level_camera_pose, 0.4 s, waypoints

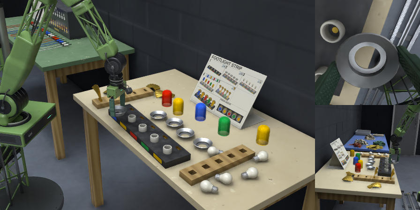R -192 855 1672, 0 100 -1, -40 -1 -91, 87. Base. Camera 959, 0 44 90, 100 0 0
R452714668500600499460499409087 B500500500

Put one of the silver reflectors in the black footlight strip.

R454716695500600500473500404084
